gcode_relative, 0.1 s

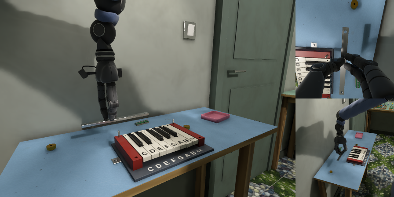R 562 -761 894, -2 -1 -100, 16 -99 0, 0, tips 0 -11 177, 15 8 178, -15 8 178. Base. Camera 608 -241 1047, -33 -92 -20, -94 34 -1

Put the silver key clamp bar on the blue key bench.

G91 G1 X13.0 Y-6.2 Z-5.0 A0.4 B0.4 C0.0 S0.0
